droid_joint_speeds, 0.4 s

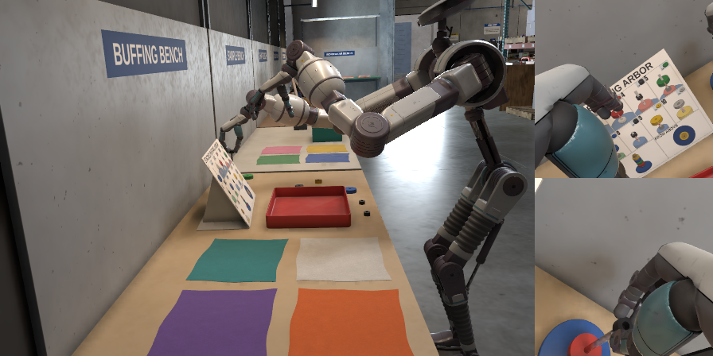R joints 82 14 -34 61 22 -74 21, 1003 -154 188, 3 -4 -100, 100 0 3, 14, tips 22 41 153, 30 76 154, 6 76 154. L joints 85 32 -39 106 42 -104 42, 776 151 376, 0 0 -100, -100 0 0, 119, tips 22 14 152, 30 -130 154, 6 -130 154. Torso joints 489. Base. Camera 614 2005 586, 10 -96 -24, -99 -9 -5

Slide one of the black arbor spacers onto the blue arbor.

[-0.02, 0.00, 0.00, -0.01, -0.01, 0.03, 0.00, 1.00, 0.000, 0.000, 0.000, 0.000, 0.000, 0.000, 0.000, 0.000, 0.000, 0.00, 0.00, 0.00, 0.00, 0.00, 0.00, 0.00, 0.00, 0.000, 0.000, 0.000, 0.000, 0.000, 0.000, 0.000, 0.000, 0.000, 0.000, 0.000, 0.000, 0.000]
